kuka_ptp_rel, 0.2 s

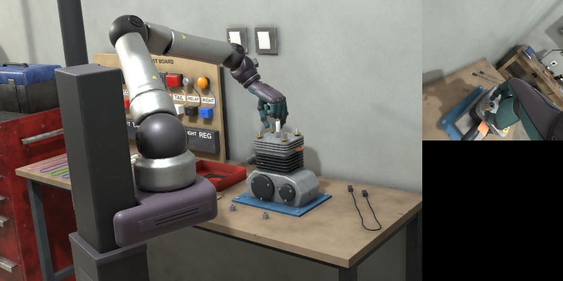R joints -76 51 -66 87 11 60 76, 534 204 1020, -1 0 -100, 54 -84 -1, 14, tips 15 27 124, 16 67 125, 7 44 70, -10 40 61, -22 40 55. Torso joints 695. Base. Camera -523 -1169 1451, 50 82 -26, 84 -54 -7

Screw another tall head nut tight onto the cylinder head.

PTP_REL {A1 3.75, A2 -10.41, A3 7.42, A4 7.91, A5 -3.39, A6 -16.81, A7 -19.66}
GRIP(15.2)
SET_thumb({thumb_x -0.2, thumb_y -1.3, thumb_z 0.9})
SET_middle({middle_x 0.0, middle_y 0.1, middle_z -0.6})
SET_ring({ring_x 0.0, ring_y 0.3, ring_z 1.3})
SET_little({little_x 0.9, little_y 0.1, little_z 1.2})
